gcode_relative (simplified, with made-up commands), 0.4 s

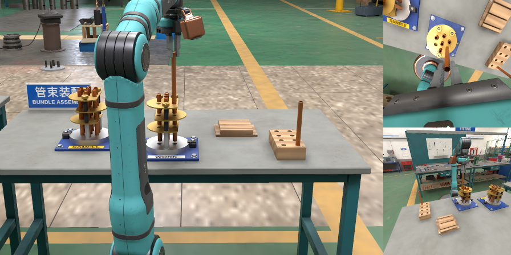R 477 -250 365, 0 0 -100, 19 -98 0, 15. Base. Camera -1176 277 680, 89 -32 -32, -34 -94 0

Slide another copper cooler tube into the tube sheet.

G91 G1 X0.7 Y0.5 Z-64.7 A0.0 B0.0 C0.0 S0.1
